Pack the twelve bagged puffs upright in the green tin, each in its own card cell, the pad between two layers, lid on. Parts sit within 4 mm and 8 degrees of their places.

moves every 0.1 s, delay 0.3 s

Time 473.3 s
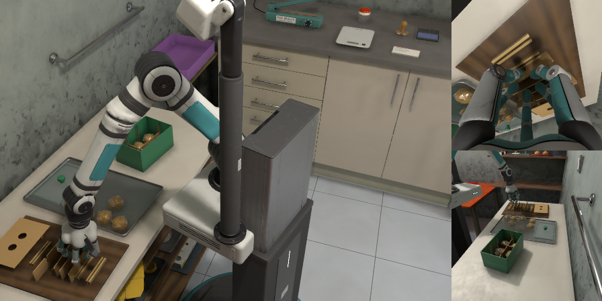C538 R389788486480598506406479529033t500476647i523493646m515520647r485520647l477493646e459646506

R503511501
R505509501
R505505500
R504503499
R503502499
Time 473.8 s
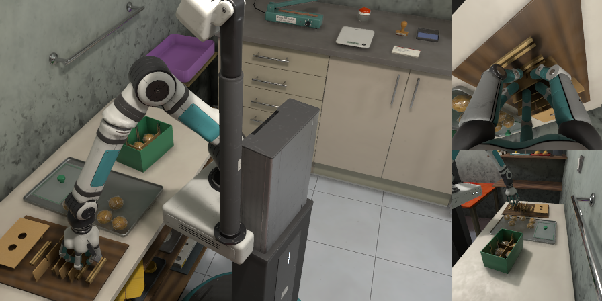C538 R389794486480598506406480529033t500476647i523493646m515520647r485520647l477493646e456648505

hold
hold
hold
hold
Rt500503500i498500500m498497500r502498500l502500500
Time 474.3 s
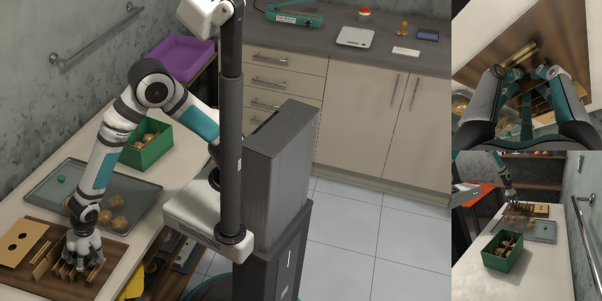C538 R390796486480598506406479529033t500476647i523493646m515520647r485520647l477493646e455649504

R500498501t500507500i494502500m496495500r504495500l506502500
R499498501t500509500i491503500m494492500r506492500l509503500
R499499501t500508500i490503500m494491500r507491500l511503500
R499499501t500506500i495502500m497495500r504495500l505502500
Rt500505499i495502499m497496499l505502499
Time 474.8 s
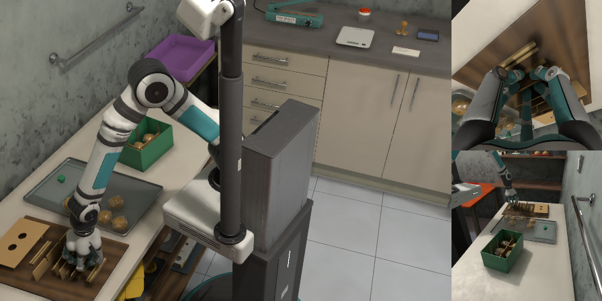C538 R390795486480598506406479529022t500482647i518494647m511516647r489516647l482494647e455649504

R500499501t500502498i495502497m497496497r503495497l505502497
Rt500504497i491503494m494492494r506492494l509503494
Rt500506496i488504493m492489492r508489492l512504492
Rt500503498i493503496m495493495r505493495l507503495
Rt500499500i498502498m498497498r502497498l503502498
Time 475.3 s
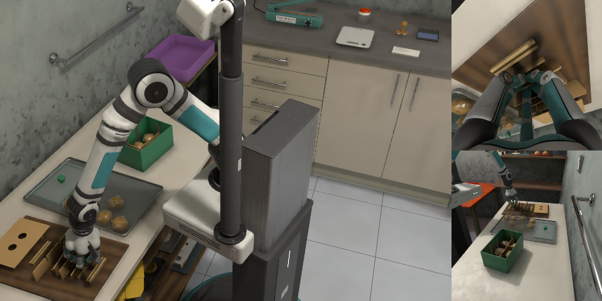C538 R389795486480598506406479529010t500489645i513495646m508511647r492511647l488495647e455649504

hold
R501496500
R503490500
R505480499
R507469499
R509463507500503500500
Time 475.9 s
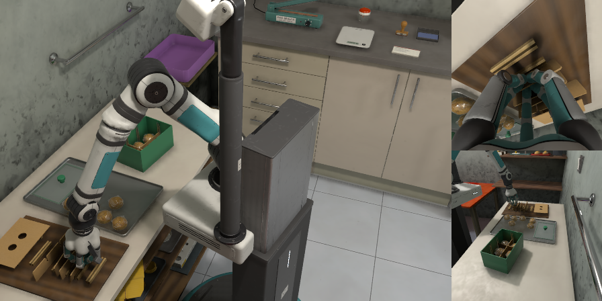C538 R390794486480598506406479529009t500488645i513495646m508510646r492510646l488495646e456648504

R509461521498509499500
R509463534497513499500
R508466542496516498500
R509472546497517498500
R509476549497518498500
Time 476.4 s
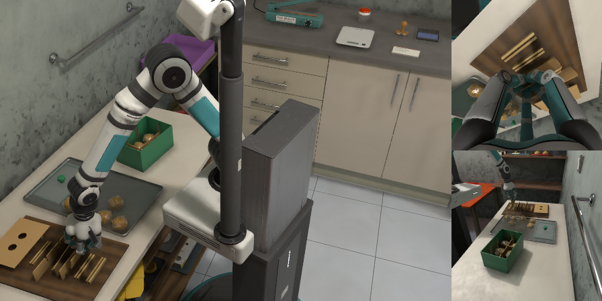C538 R393777492481598506409480537009t500488645i513495646m508510646r492510646l488495646e471638513

R510481551497518498500
R510485553497518498500
R510490553498517499500
R510495554498517499500
R511498554498517499500
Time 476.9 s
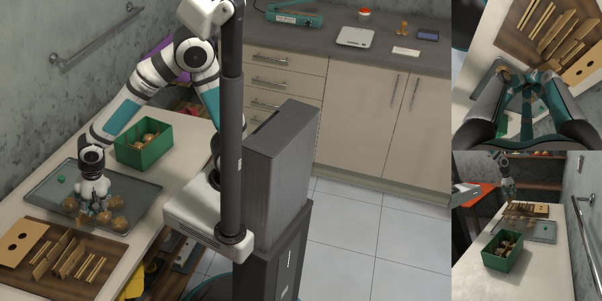C538 R399764517486599504425487565009t500488645i513495646m508510646r492510646l488495646e483633523

R510499555498517498500
R510499554498517498500
R510499555499517499500
R511499555499517499500
R510499554499517499500
